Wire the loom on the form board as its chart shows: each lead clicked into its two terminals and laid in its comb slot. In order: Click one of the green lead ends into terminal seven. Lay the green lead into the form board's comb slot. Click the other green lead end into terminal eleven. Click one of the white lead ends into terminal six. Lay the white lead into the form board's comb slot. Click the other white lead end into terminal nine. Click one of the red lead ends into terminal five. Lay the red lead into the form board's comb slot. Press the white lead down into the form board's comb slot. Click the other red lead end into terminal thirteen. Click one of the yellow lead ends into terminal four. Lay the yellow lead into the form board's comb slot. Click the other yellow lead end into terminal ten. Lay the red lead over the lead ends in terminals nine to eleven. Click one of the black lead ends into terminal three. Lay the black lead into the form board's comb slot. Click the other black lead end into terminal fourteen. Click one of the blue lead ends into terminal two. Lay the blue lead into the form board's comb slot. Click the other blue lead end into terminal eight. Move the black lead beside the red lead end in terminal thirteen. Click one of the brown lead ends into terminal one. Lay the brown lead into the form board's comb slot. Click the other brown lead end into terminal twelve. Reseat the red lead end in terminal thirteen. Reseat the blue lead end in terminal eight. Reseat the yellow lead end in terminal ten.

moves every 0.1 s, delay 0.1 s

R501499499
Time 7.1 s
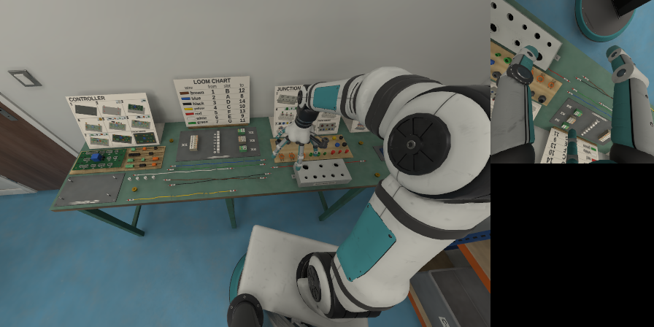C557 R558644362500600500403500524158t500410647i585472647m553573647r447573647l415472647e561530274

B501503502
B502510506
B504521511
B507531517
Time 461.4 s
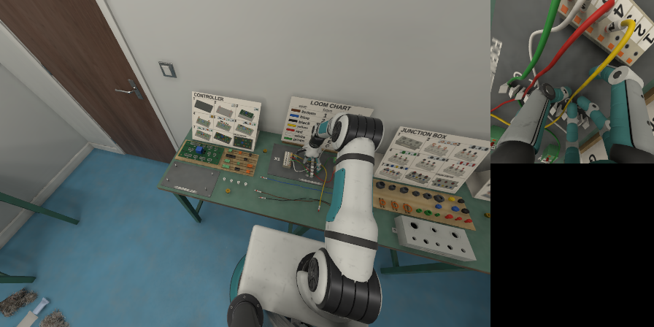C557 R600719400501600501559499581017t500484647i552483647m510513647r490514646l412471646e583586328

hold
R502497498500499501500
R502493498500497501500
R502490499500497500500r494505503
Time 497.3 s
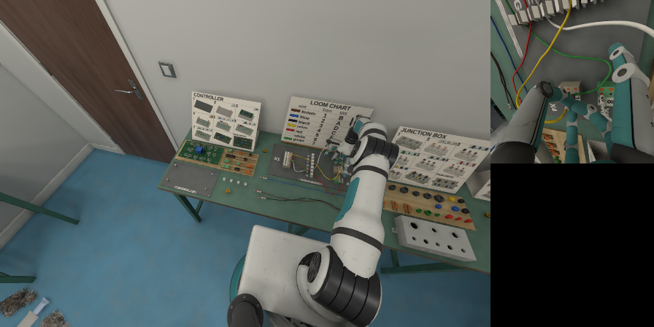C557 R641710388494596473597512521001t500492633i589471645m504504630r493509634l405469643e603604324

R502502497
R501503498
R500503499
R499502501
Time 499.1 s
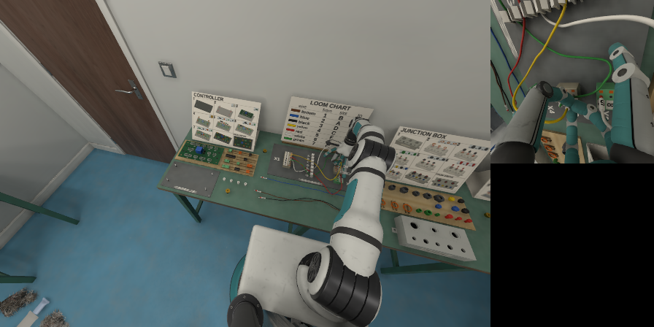C557 R642713389494596473597512521001t500492633i589471645m504504630r493509634l405469643e603608325

R499506499
hold
R498504498
hold
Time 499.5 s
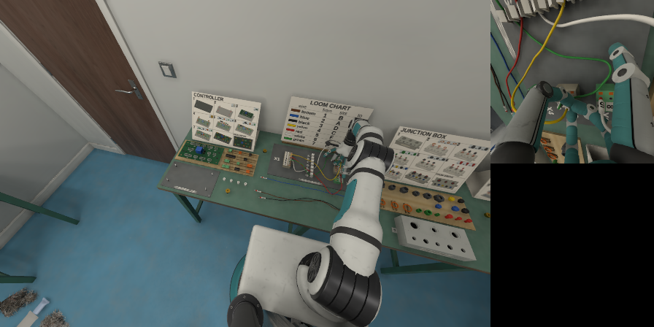C557 R642714389494596473597512521001t500492633i589471645m504504630r493509634l405469643e603608325

R499503498
R500503498
hold
hold
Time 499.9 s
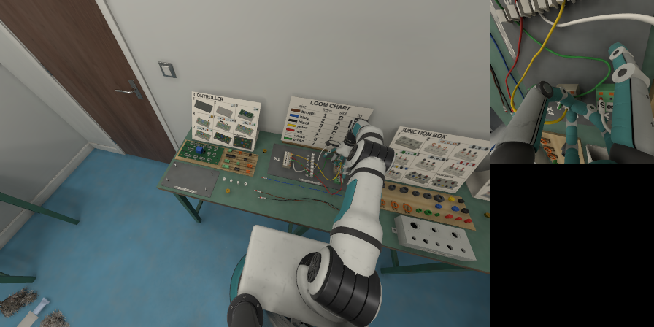C557 R642714389494596473597512521001t500492633i589471645m504504630r493509634l405469643e603608325

hold
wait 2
R499503499
R499502499
R499500499
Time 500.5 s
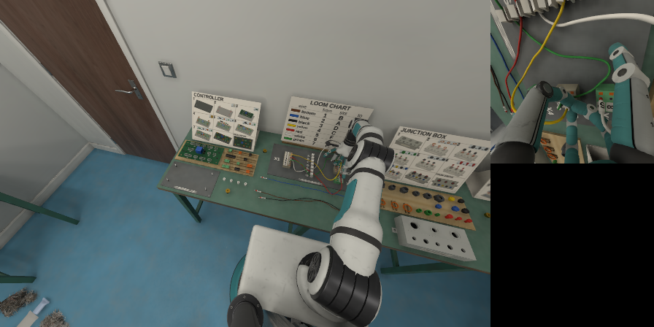C557 R642714389494596473597512521001t500492633i589471645m504504630r493509634l405469643e603609325

R499498499
R500495499
hold
hold
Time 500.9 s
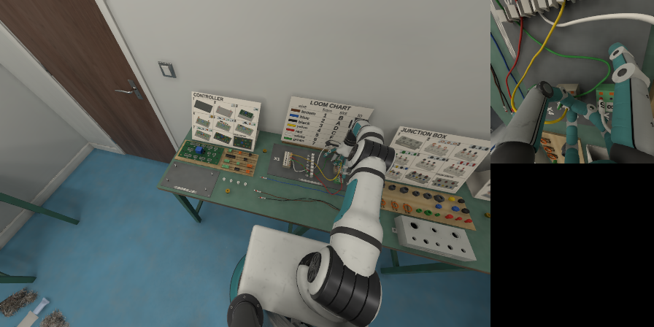C557 R642713388494596473597512521000t500492633i589471645m504504631r493509634l405469643e603608324

Rt500515486r511486486
hold
Rm492492491
hold
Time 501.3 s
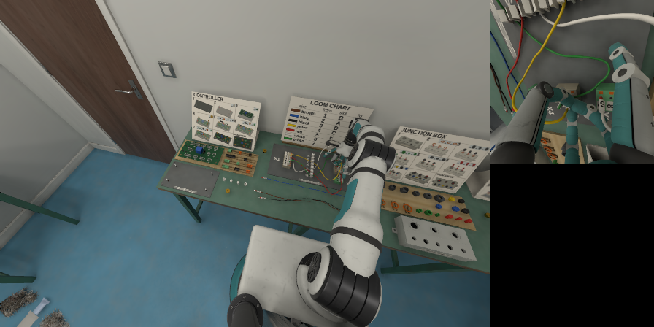C557 R642713388494596473597512521000t500493633i589471645m505504631r493509635l405469643e603607324

hold
Rl496499497
Rt500512488i503499498m494494492r509487487
Rt500503494i513496493m499501498r504494493l489497492
Rt500493499i513496492m504508501r498502497l483495487
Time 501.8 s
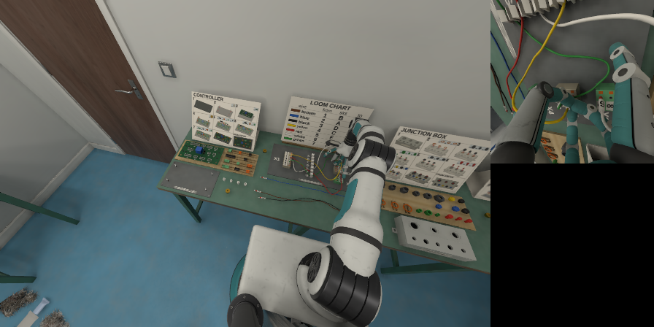C557 R642713389494596473597512521001t500493633i593469643m505504630r493509635l405469643e603607324

R499497499t500490500i516495489m505510502r497504498l485495489
Rt500490501i512496491r497504499
Rt500493501i510497492l496498496
Rt500496500l495498496
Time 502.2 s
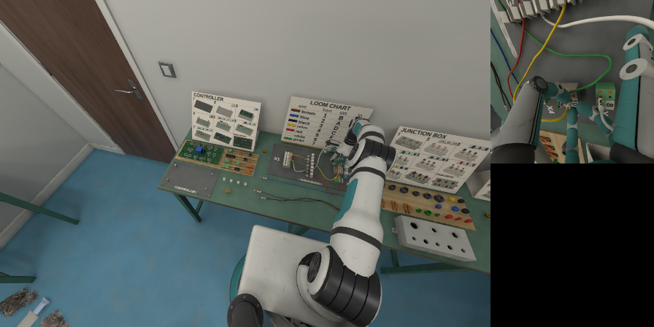C557 R642713389494596473597512521017t500482632i611464631m509513632r491513632l391465633e603607325

hold
R500497499i503499498
R500492499t500500501
R500487499i502500498
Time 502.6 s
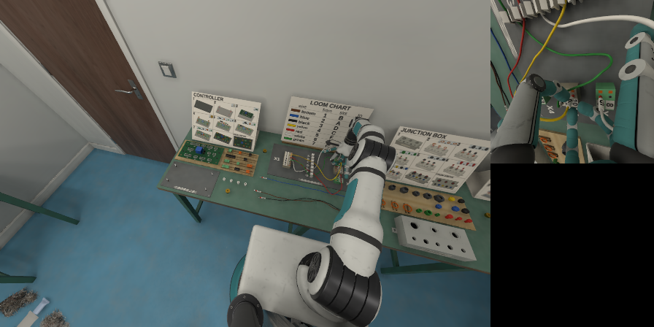C557 R642711389494596473597512521019t500480632i612463630m510514632r490514633l388463630e603606324

R499483498t500502500i501500499
R499486498
Rt500502500
hold
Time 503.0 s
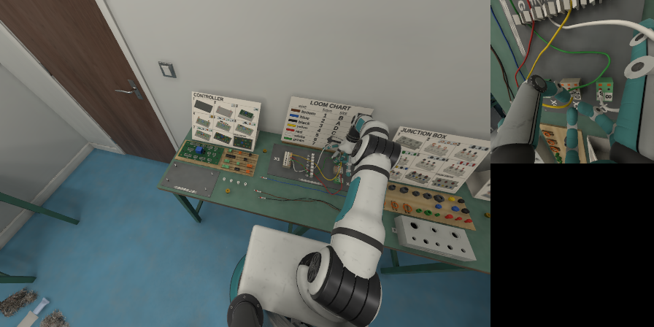C557 R642706389494596473597512521018t500482632i613464629m510514632r490514633l388463630e603602324

R500499499
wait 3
R500499498
hold
hold
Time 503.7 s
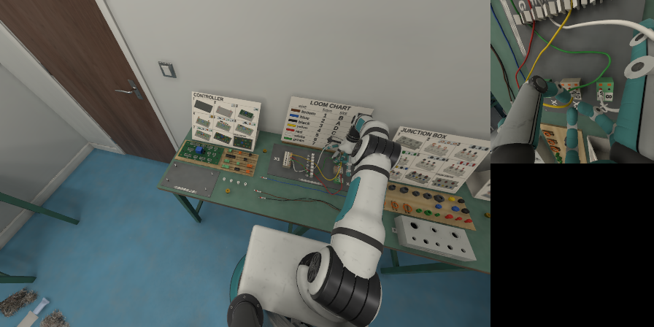C557 R642706389494596473597512521018t500483633i613464629m510514632r490514633l388463630e603602324

R500497499
R499493501
R499488503
R499485503501500500500
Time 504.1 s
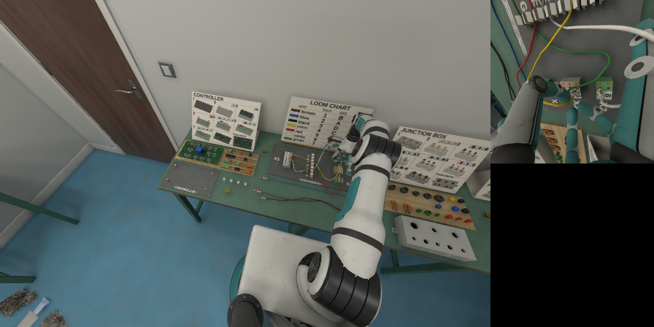C557 R642704389494596473597512521018t500483633i613464629m510514632r490514633l388463630e602601324

R499482502504500499500
R499477501509500498500
R498470501513500497500
R495467498516499497500
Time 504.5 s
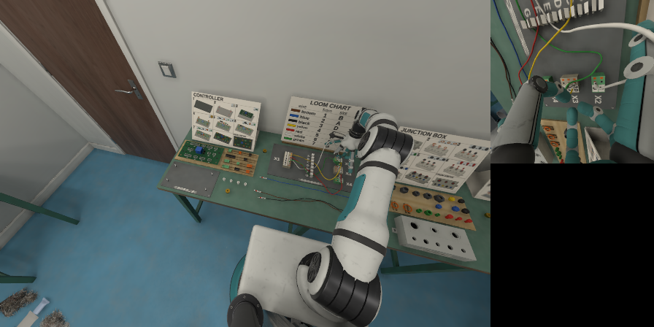C557 R641694390498599486597506522018t500483633i608465634m510514632r490514633l388463630e601586321

R489467495517499497500
R479472489512497498500i508497493
R468480483506494500500i513494488
R464487479503493501500
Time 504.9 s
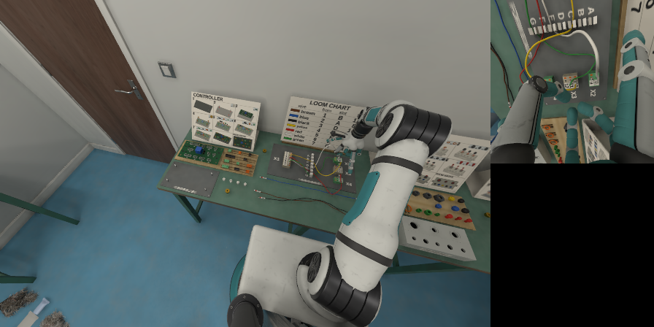C557 R634685386501600499596500527018t500483633i612464630m510514632r490514633l388463630e595565312

R465495475501494501500i502499498
R466496474500494501500
R468496476500495501500i500501500
R480497485500497500500i499501501
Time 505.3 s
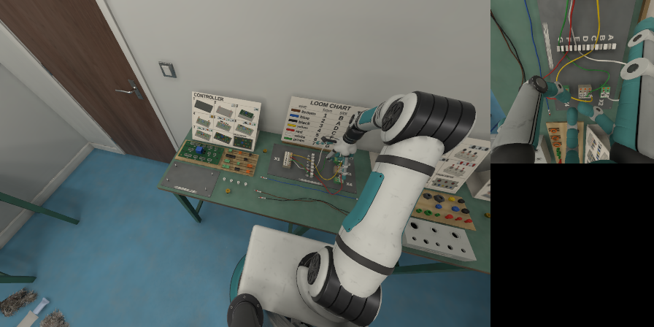C557 R619684376500600500594500535018t500483633i613463629m510514632r490514633l388463630e588554306

R493499494
hold
hold
hold
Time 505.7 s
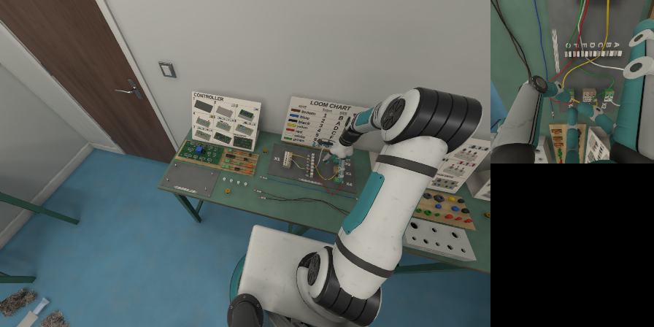C557 R617684375500600499593500536018t500483633i613464629m510514632r490514633l388463630e587553305

hold
hold
R505503483500486500500
R510506467501472501500
R513507460501466501500
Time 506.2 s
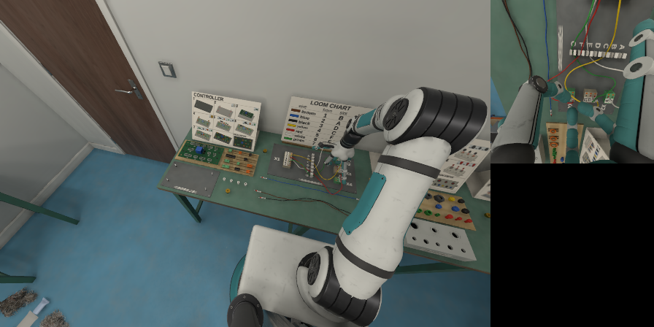C557 R620685368500600500584500554018t500483633i613464629m510514632r490514633l388463630e589550302

R513508461500466500500
R511512465500469500500
R510515470500473500500
R509519477500480500500
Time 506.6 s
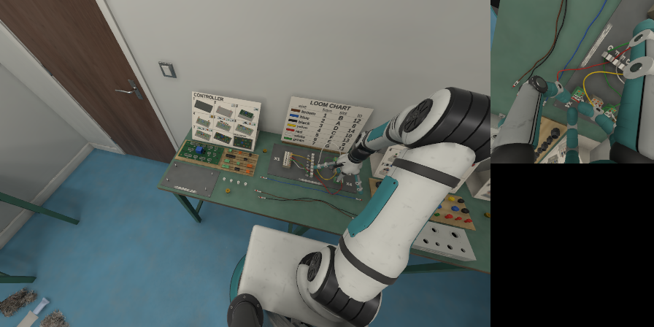C557 R625690354499600500552500586018t500483633i613464629m510514632r490514633l388463630e592548298

R507522482500486500500
R506524486500490500500
R505523488500492500500
R504514492500495499500
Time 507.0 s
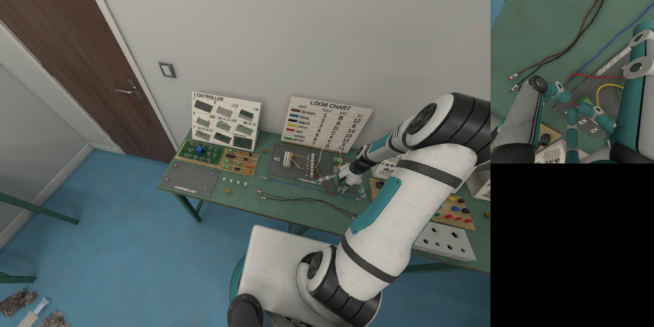C557 R627700348499600500536500593018t500483633i613464629m510514632r490514633l388463630e597553300

hold
hold
R499499499500500500500
hold
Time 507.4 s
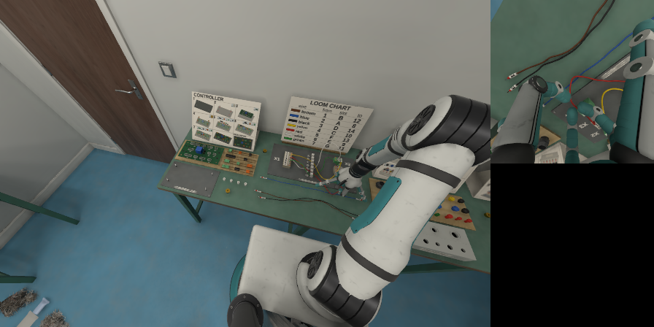C557 R628702347500600500534500594018t500483633i613464629m510514632r490514633l388463630e597553300

Rt500506505i502499498m497495501r503495501l496499496
Rt500507505i493502506l502501502
Ri489503509m497495500r503495500l511504509
Rt500501502i489504509m497495500r504495500
Ri488504508m497496500l512504509
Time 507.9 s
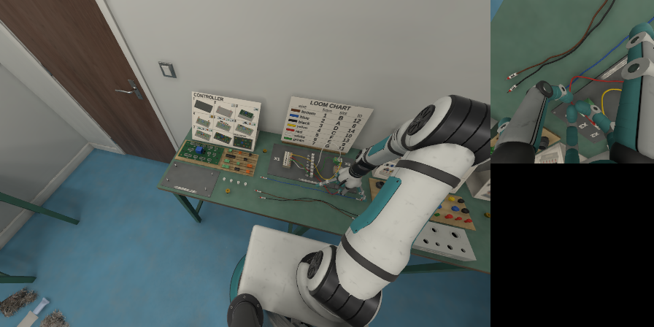C557 R628702347500600500534500594006t500489638i606466635m507509633r493509634l394466635e597553300

Rt500499502i488504508m497498501r502498501l512504508
Ri487504507m498500502r501500502l513504507
Ri487504507m499501503r501501503l512504507
Ri487504506m499501503r501501503l510503505
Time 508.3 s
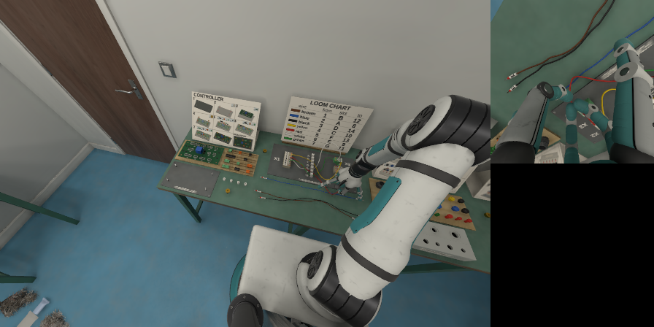C557 R628702347500600500534500594005t500488640i591470644m507507636r493507636l409470645e597553300

Ri489503504m500502503r500502503l508503503
Ri493502502m500502503r500503503l504501501
Ri495502501m501502503r499503503l503501501
Rt500499501i495502501m501502503r499503503l505501501
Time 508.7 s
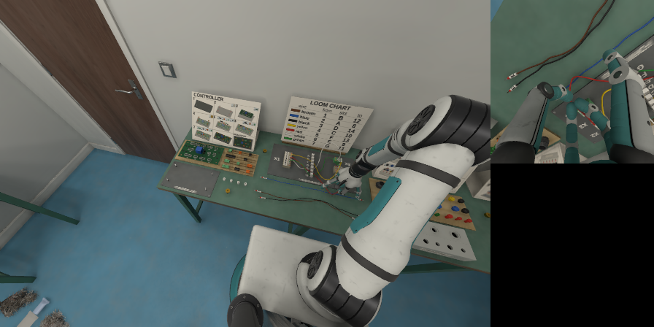C557 R628702347500600500534500594009t500488640i578474649m508510641r492510641l417473648e597553300

R500501500t500498502i495502501m501503503r499502503
R499511499500496500500t500497503i495501500m502503503r498502503l504501501
R497522499500492500500t500497504i496501500m502503503r498502503l504502501
R497526499500491500500t500496504i496501500r498502503l504502500
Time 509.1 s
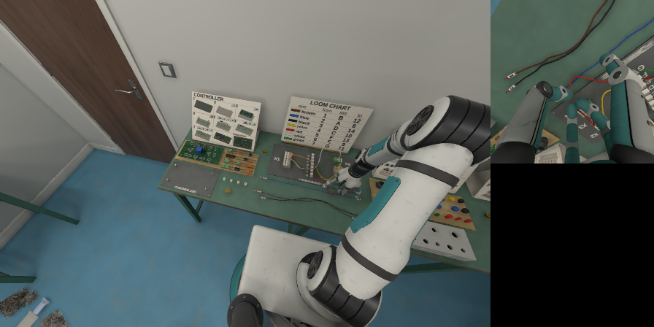C557 R627705347500600500530500595015t500486643i573476650m509513645r491513645l422475650e599556303

R497523499500493500500t500497503i495502500
R498518499500495500500i495502500l504501500
R499513499i495502500l505501500
R500510499i495502500l505501500
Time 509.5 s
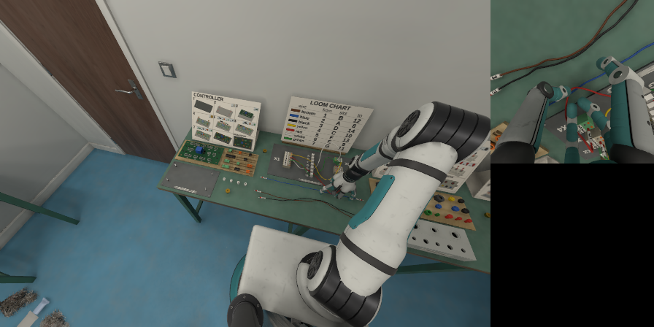C557 R626715347500600500521501598020t500482647i567478650m510514646r489515647l428477650e601562307

R500510499i496501499l505502500
R500510499i496501499l505502500
R500509499i496501499l505502500
R500505499i495502499l505501500
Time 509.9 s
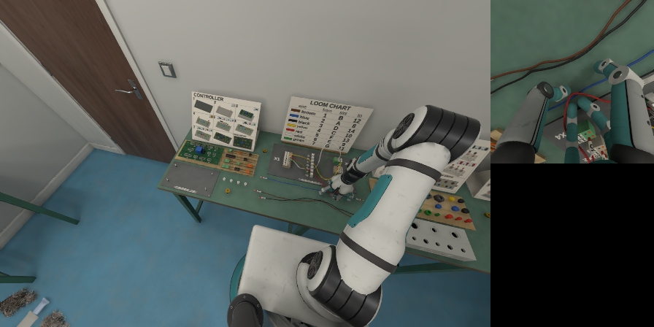C557 R626719347500600500521500598020t500482647i561480649m510514646r489515647l434479650e602566309

R500501499i495502499l504501499
Ri496501499l504501499
Ri496501499l504501499
Rt500508500i496501499m497495500r504495500l504502499
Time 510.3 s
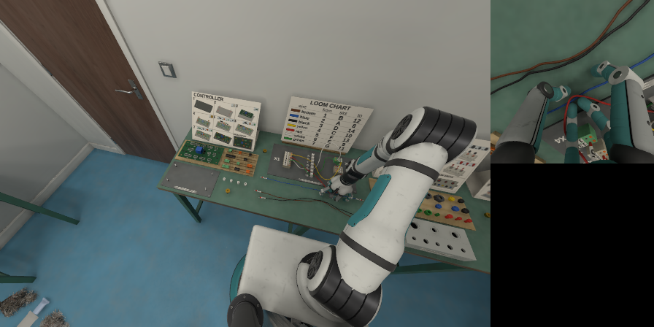C557 R626720347500600500521500598020t500482647i555482648m510514646r489515647l440480649e602566309

Ri497501499l504502499
Rt500508500m497495500l504502499
Rm497496500r503496499l504501499
Rm498498500l504501499
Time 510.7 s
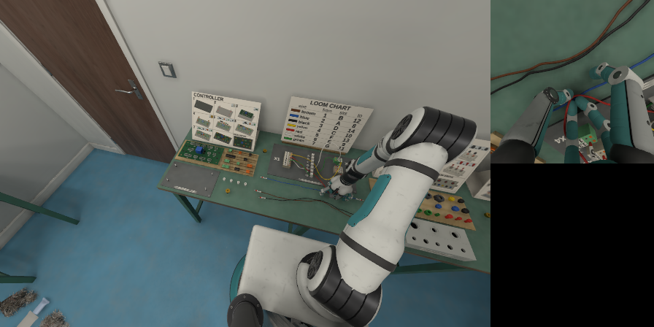C557 R626720347500600500521500598007t500490647i553483647m507510647r493510647l445482648e602566309

hold
hold
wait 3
R499494501
R499489502500499500500
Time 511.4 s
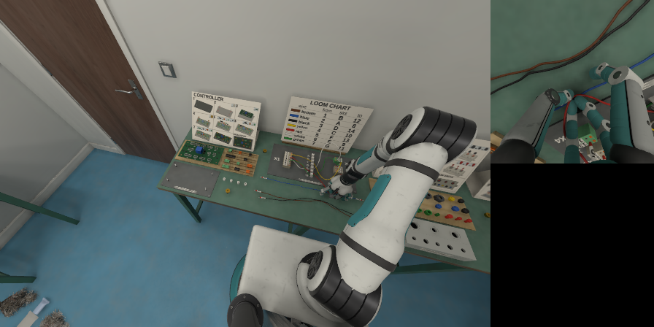C557 R626719347500600500521500598006t500491648i553483647m507509647r493509647l448483647e602565309

R499485503
R499483504500499500500
R498480507
R498477509500499500500
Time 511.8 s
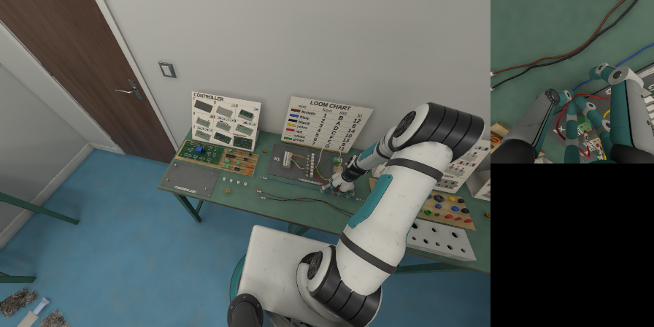C557 R626712349500600500520500598005t500491647i553483647m507509647r493509647l448483647e599561307

R499476513500498500500
R500475516
R500476519500499500500
R500478520500498500500
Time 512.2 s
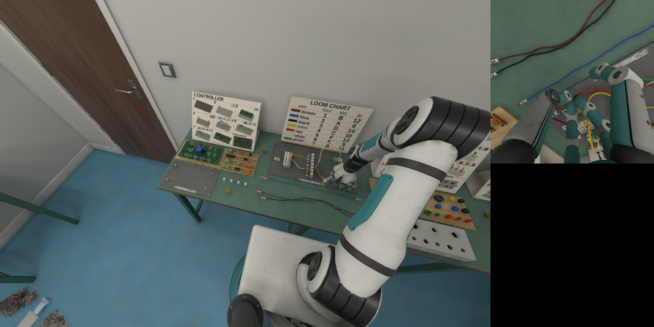C557 R625702356500600500518500598005t500491647i553483647m507509647r493509647l448483647e596557305

R500482524
R500485526501498500500
R499487527
R500489526500498500500
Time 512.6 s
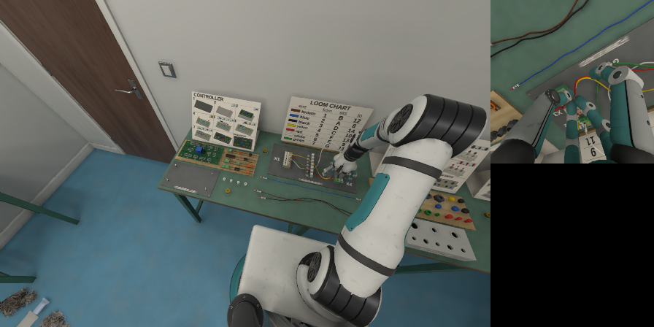C557 R625695367500600500515500599005t500491647i553483647m507509647r493509647l448483647e593557307

R500493515
R500498504
hold
R500499499
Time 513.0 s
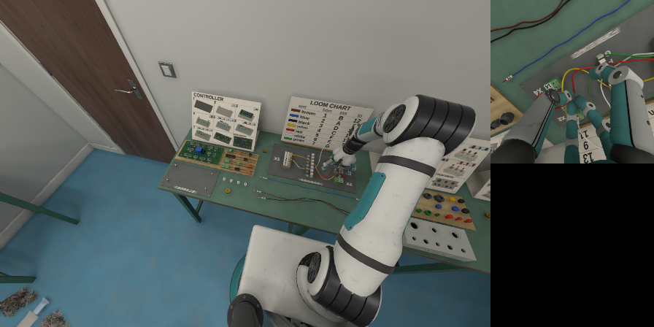C557 R625694372500600500514500599005t500491647i553483647m507509647r493509647l448483647e593558308

hold
R500499502
R500501514501498500500
R501503527500496500500
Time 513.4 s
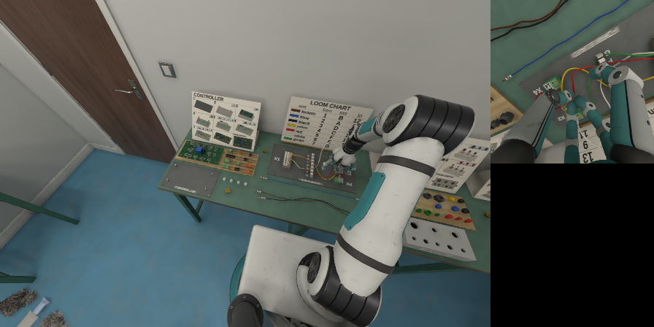C557 R625694376500600500512500599005t500491647i553483647m507509647r493509647l448483647e593560309

R501506532500496500500
R502507532500496500500
R503509529501496500500
R504511525501497500500
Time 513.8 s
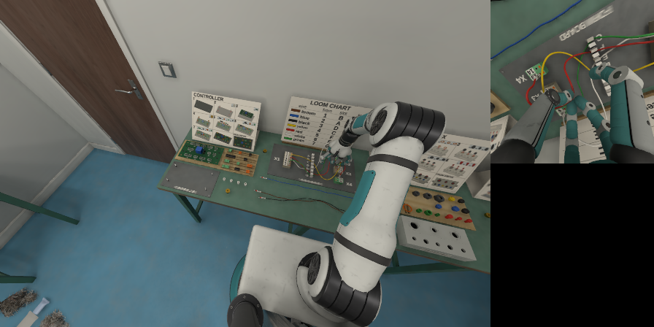C557 R626698388500600500507500600005t500491647i553483647m507509647r493509647l448483647e593570316

R505514522501498500500
R505516520501498500500
R505516515
R504515510
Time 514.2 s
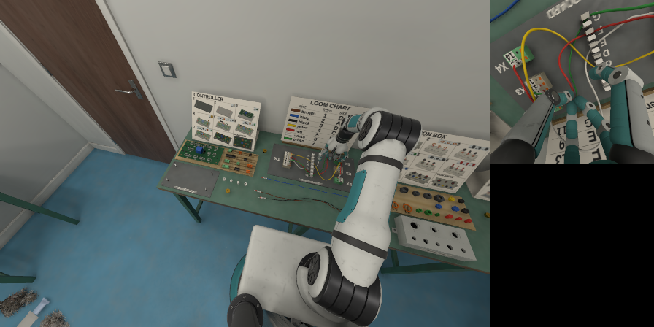C557 R628705397500600500505500600005t500491647i553483647m507509647r493509648l449478647e595581322

R503516505
R502516503
R501514501
R500513501
